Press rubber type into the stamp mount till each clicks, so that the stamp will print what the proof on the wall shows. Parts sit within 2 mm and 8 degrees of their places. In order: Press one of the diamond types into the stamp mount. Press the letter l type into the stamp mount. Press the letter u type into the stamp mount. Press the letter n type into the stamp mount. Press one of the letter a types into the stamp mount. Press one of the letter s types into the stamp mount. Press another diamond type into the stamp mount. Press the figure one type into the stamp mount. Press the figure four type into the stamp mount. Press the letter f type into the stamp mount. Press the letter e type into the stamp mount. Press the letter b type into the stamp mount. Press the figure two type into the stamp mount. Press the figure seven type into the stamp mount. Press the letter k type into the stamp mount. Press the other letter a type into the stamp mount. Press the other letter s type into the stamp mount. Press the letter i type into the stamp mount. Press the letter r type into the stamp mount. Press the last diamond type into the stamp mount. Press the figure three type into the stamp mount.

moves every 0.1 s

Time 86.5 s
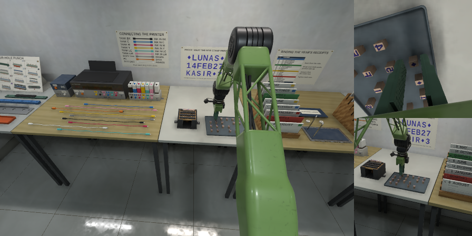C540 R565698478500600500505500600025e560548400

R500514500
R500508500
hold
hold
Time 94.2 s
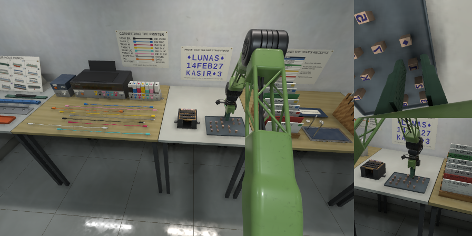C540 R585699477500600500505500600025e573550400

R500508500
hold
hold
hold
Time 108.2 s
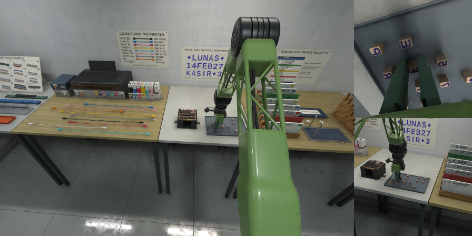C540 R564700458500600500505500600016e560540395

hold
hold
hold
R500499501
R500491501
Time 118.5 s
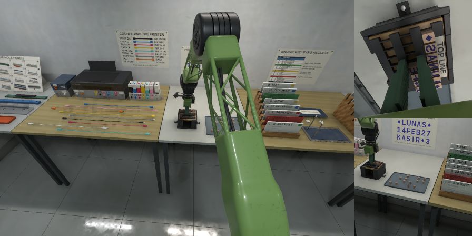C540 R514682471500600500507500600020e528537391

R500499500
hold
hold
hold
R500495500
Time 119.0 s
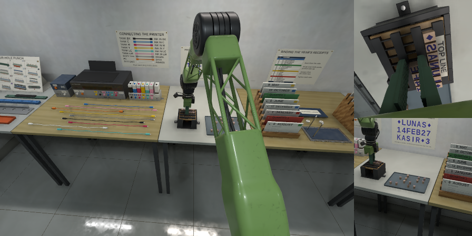C540 R514682471500600500506500600017e528536391

R500487500
R508480499
R523479499
R538485498
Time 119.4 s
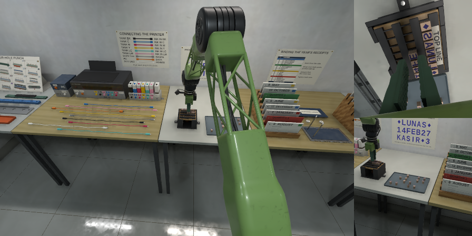C540 R519675471500600500506500600017e531532388

R548496497
R554505496
R555508496
R554509496
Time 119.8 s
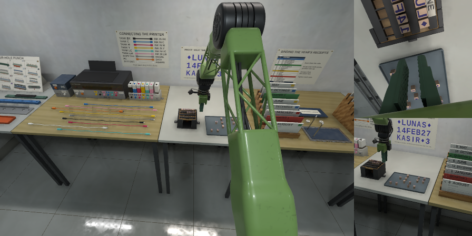C540 R537675470500600500507500600017e544530388

R554511496
R555512496500499500500
R554511496
R554512496
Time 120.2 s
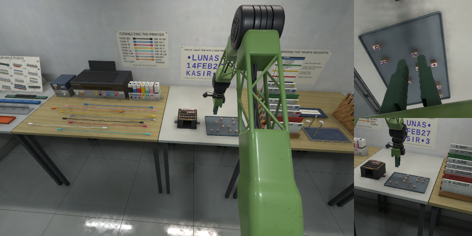C540 R560679469499600500506500600017e559532389

R554513496
R554514497
R553514497
R552516496
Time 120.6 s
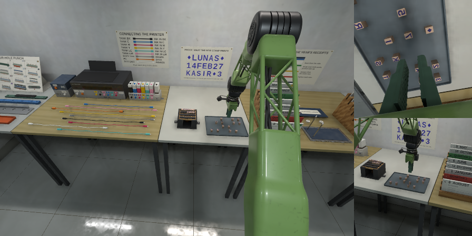C540 R586685467499600500506500600017e574536391

R550517496
R541516497
R528512498500499499500
R515508499
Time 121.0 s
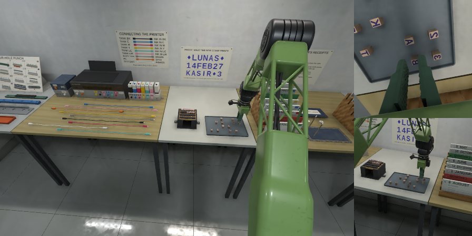C540 R603692466500600500505500600017e585542392

R506504500
hold
hold
hold
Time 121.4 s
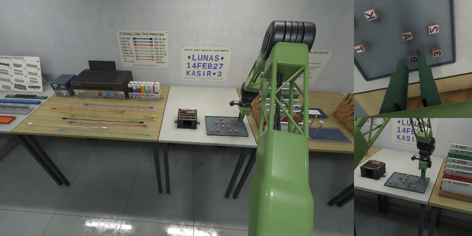C540 R605693466500600500505500600017e586543393

hold
R499509501500500500508
R499517501
R499519501
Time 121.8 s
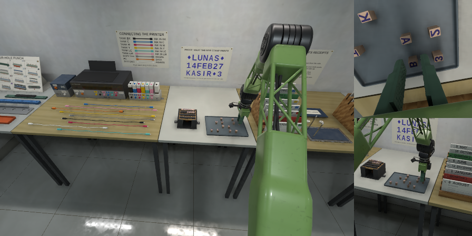C540 R605698466500600500505500600025e586545394

R500514499
R500508499
hold
hold
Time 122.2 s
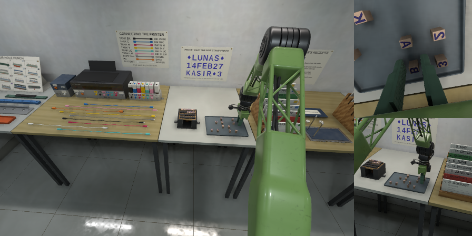C540 R605700466500600500505500600025e587547396

hold
hold
R500500501500500500475
hold
hold
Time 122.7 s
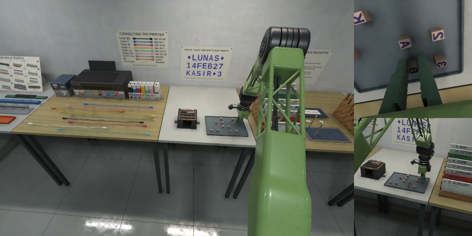C540 R605701467500600500505500600013e587547396

hold
hold
hold
R500495499
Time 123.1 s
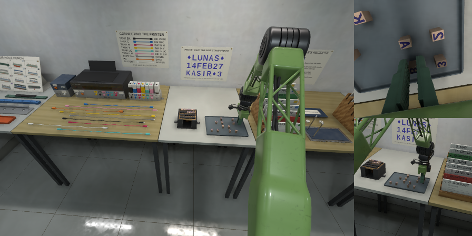C540 R605700466500600500505500600013e587547396

R500486500
R492475501
R477468502
R462468502
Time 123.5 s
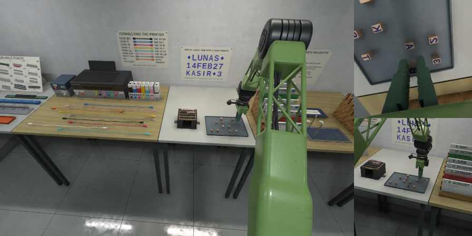C540 R598689467500600500505499600013e583541392

R453472503
R448479503
R446482504499501500500
R445485504
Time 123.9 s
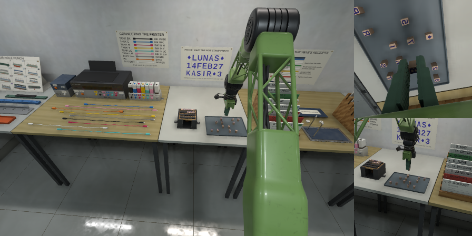C540 R576680468501600500506500600013e568534389

R444486504
R444488503
R444489503
R444491504
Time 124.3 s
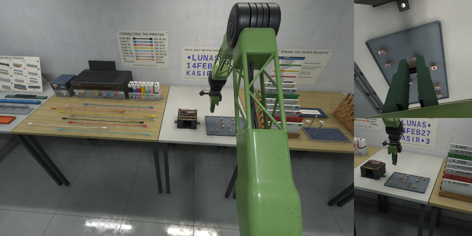C540 R555676469501600500506500600013e553530388

R444491504
R444493504
R443495504
R444498504
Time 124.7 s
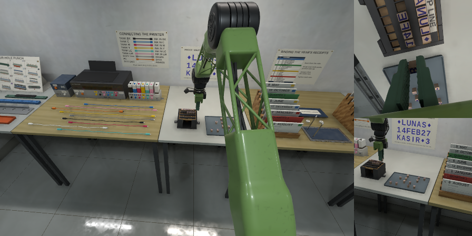C540 R528673471501600500506500600013e538530387

R445501504500501501500
R455505503
R470509502
R485509501
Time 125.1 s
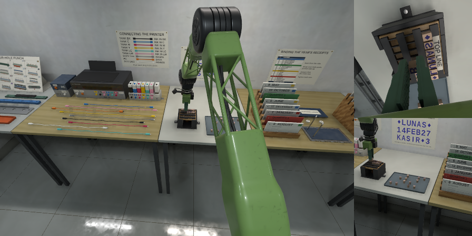C540 R512675472500600499506501600013e527533388

hold
R499500500
hold
hold
hold
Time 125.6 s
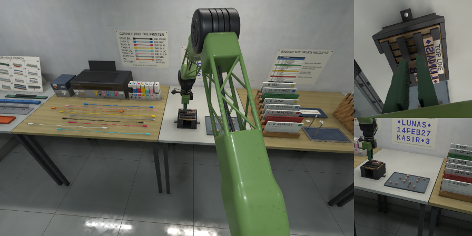C540 R511676472500600500506500600013e526534389

R500506501
R500511501
R500514501
R500512500
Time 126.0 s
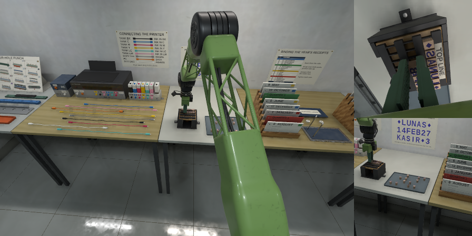C540 R511680472500600500506500600013e526536390

R500511500
R500510500
hold
hold
R500502500
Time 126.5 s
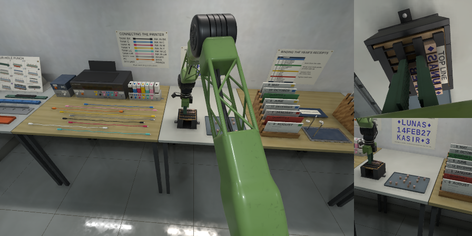C540 R511682472500600500506501600013e525538392

R500500500
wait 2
R500500500500500500510
R500500500500500500504
hold
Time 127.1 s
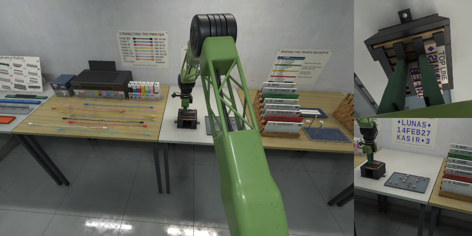C540 R511682472500600499506501600021e525538391

hold
hold
hold
R500494500
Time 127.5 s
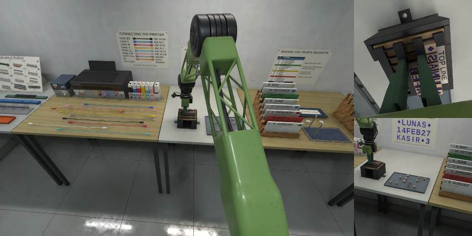C540 R511682472500600500506500600017e526538391

R500485500
R511478501
R529478502
R546485502500500500500
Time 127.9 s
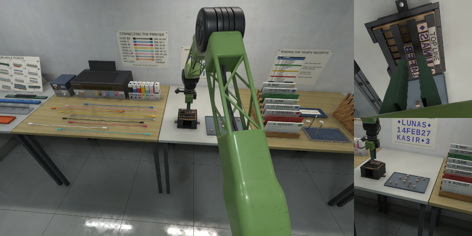C540 R519674473500600500506500600017e529533389

R554494502
R557504502
R558510503
R557511503
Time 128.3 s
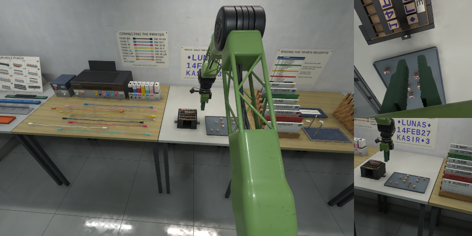C540 R543675474500600500506500600017e544532390

R556513503
R556514502500499500500
R556515502
R556516502
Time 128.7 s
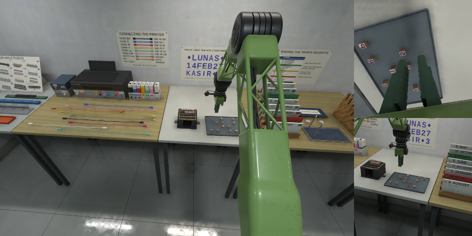C540 R567681475499600500505501600017e559537393

R555517502
R554518503
R553520503
R544520502
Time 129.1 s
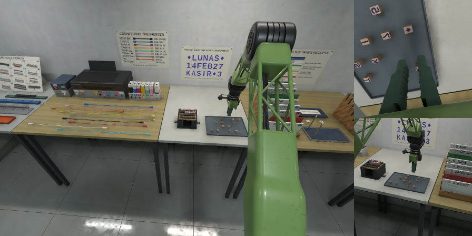C540 R590690476499600499505501600017e574544396

R529515501
R515510500
R506505500
hold
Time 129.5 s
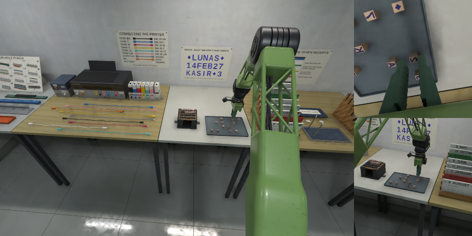C540 R596693477499600500505500600017e580548397

hold
hold
R499509501500500500508
R499517501
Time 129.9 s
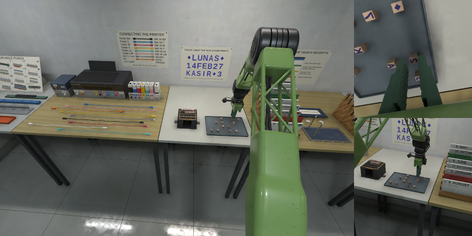C540 R595694477500600500505500600018e580548398

R499519501
R500514500
R500508500
hold
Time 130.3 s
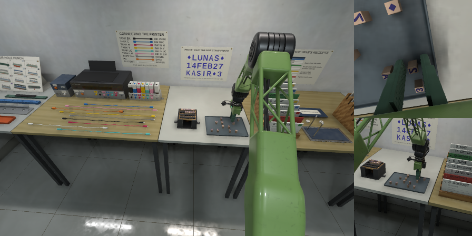C540 R595701477500600500505500600025e580552400

hold
hold
R500500500500500500475
hold
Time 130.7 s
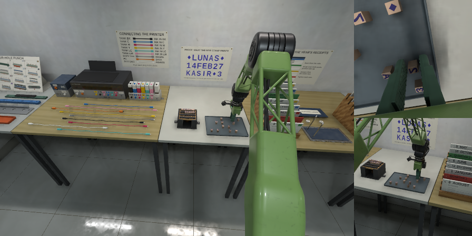C540 R595700477500600500505500600016e580552400

hold
hold
hold
hold
R500499500
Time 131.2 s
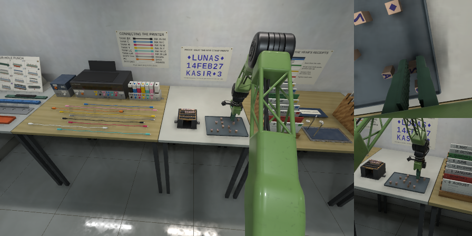C540 R595700477500600500505500600013e580552400

R500492500
R498482500
R485472499
R471468499
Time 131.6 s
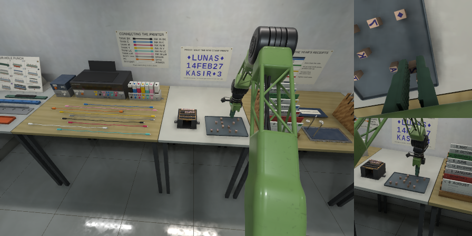C540 R591692477499600500505500600013e578547398

R458471498
R453475498
R449480498
R449482498
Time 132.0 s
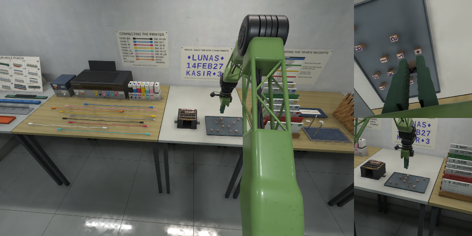C540 R571682476500600500505500600013e565539394

R448484498
R448484498
R447486498500501500500
R447487498
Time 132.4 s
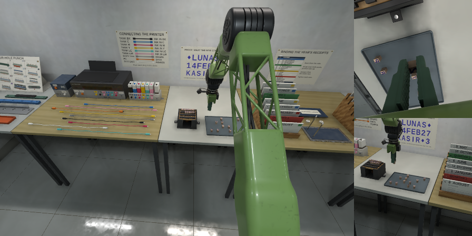C540 R549675475500600500506500600013e551533390

R446489497
R446490497
R446493498
R446495498
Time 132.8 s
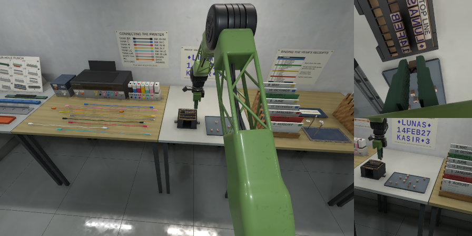C540 R529672473500600500506500600013e537531388

R448501498
R453506498
R467511499
R482513499
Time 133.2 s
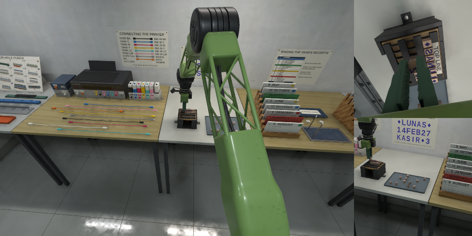C540 R509674472500600500506500600013e525533388

R494509500
hold
hold
hold
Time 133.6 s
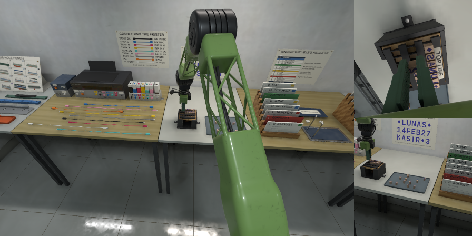C540 R508676472500600500506500600013e524534389

R500504500
R500508501
R500512501
R500512500
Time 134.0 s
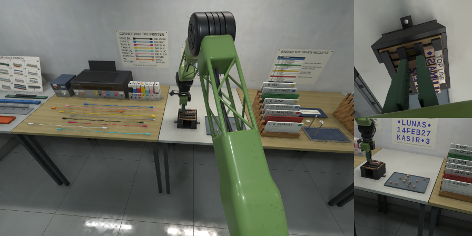C540 R508680473500600500506500600013e524536390

R500511499
R500509500
R500507500
hold
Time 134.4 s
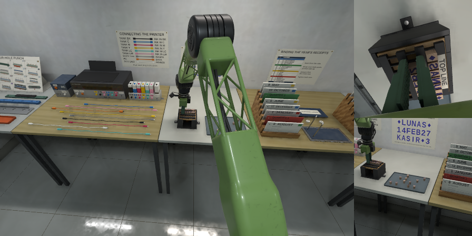C540 R508682472500600500506500600013e523538391

R501501500
R501499500
hold
R501498500
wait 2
R501499500500500500510
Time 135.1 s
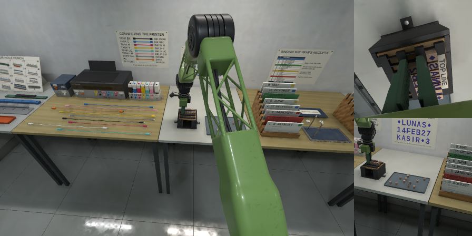C540 R508682472499600500506500600013e524538391

R501499500500500500504
R500498500
R500491501
R503481500
